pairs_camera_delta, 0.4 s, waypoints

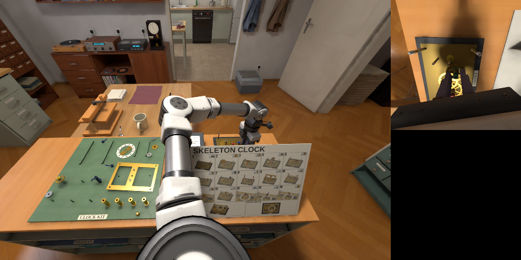R 257 76 775, 0 70 71, 27 68 -68, 21. Base. Camera 662, 0 -70 -71

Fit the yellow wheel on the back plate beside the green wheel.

position x=+0 y=-14 z=-14 grip=+4 | base forward=+0 left=+0 turn_left=+0.0
